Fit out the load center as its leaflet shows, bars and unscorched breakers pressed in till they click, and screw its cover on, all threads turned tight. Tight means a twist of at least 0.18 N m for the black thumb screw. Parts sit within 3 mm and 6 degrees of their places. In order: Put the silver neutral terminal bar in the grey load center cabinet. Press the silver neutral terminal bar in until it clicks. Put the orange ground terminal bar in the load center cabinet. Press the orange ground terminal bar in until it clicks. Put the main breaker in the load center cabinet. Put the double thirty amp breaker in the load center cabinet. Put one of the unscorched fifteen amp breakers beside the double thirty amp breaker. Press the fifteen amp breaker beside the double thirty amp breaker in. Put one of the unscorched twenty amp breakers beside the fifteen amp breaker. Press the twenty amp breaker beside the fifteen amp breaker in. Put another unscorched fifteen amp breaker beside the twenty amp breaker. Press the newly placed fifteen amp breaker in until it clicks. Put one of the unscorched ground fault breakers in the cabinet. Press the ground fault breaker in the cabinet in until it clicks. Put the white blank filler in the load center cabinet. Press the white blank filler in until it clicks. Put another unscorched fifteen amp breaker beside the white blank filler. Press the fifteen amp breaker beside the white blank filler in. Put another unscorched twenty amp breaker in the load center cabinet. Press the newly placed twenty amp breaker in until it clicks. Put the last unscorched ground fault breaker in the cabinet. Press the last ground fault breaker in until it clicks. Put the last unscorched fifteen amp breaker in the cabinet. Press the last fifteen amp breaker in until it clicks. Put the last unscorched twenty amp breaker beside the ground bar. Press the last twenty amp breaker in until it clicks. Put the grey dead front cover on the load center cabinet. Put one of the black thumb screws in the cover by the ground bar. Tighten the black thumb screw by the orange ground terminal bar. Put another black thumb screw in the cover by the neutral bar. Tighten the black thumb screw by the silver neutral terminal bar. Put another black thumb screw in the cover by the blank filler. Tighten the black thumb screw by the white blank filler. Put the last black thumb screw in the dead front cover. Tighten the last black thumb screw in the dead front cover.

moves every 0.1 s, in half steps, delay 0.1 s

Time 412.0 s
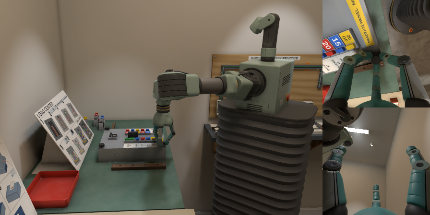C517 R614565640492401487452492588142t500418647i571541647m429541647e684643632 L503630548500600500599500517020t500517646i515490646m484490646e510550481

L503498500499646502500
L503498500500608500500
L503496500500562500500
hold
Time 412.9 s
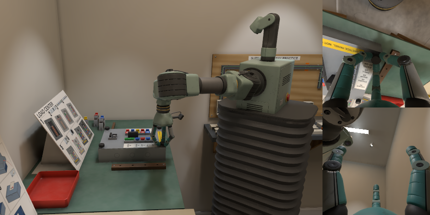C517 R614565640492401487452493588142t500418647i571541647m429541647e684643632 L503630548500600500580500440020t500517646i515490646m484490646e510549481

L502498501500492500500t500501500i501499500m499499500e500512497
L502500501500444500500t500502500i502499500m498499500
L500500500500394500500t500503500i503499500m498498500
L500498500500362500500i503498500m498498500
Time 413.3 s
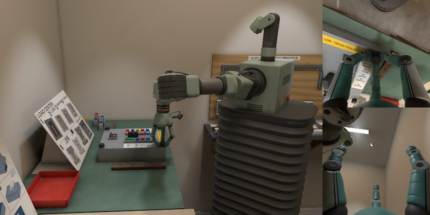C517 R614565640492401487452493588142t500418647i571541647m429541647e684643632 L503630548500600500592500461026t500520647i517489646m481489646e510552481

L503498500500352500500t500503500m499499500
L503496500502348501500i502499500m499500500
L504496501502348501500t500502500
L503496500500346500500i501500500m499500500e500508500
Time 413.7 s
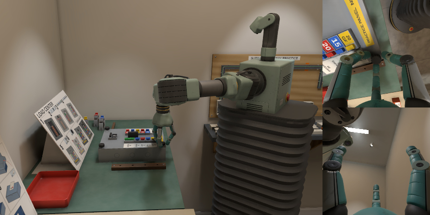C517 R614566640492401487452493588142t500418647i571541647m429541647e684643632 L502630548500600500589500546031t500523647i520487646m480488646e511555480

L503498500500346500500t500501500
L502498501500346500500
L503498502500346500500i501500500
L503496502500346500500
